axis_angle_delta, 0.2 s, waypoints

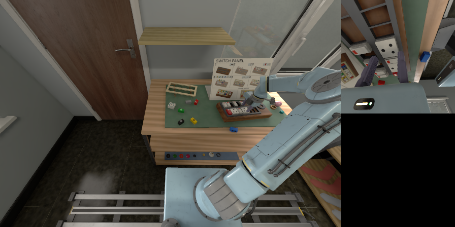R 507 -298 96, 0 0 -100, -99 -13 0, 46. Base. Camera 17 186 637, 64 1 -77, 2 -100 0

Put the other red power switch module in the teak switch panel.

position: 2.4 6.2 0.8; rotation: 0.01 -0.01 -1.00 6.6; gripper: 5.0
base: 0.0 0.0 0.0
